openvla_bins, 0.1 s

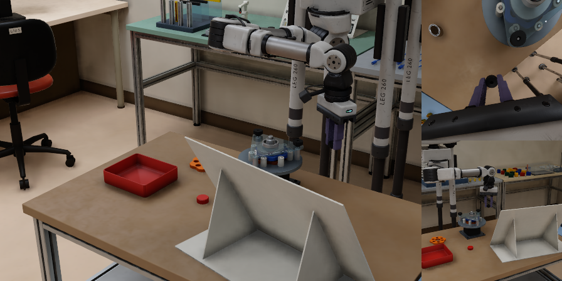R 317 5 1632, 1 92 40, -38 -37 85, 24. Base. Camera 1591, -1 -92 -40

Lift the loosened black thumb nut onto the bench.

138 141 135 129 152 140 0 128 128 128
